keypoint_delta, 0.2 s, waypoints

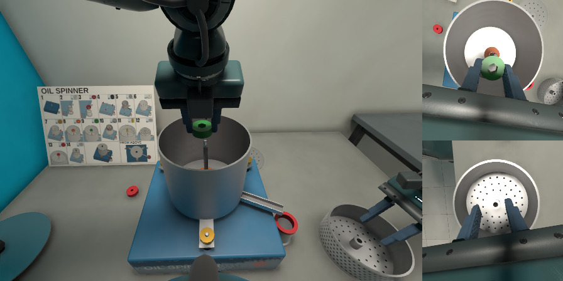R 377 397 182, -40 92 -8, -20 0 98, 41. L -17 176 271, -2 93 37, 100 0 5, 35. Base. Head -2 38. Camera 494, 0 62 79, 100 0 0

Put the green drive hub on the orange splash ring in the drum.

R500500500 L505522491492500498509500500 B500500500 E500500
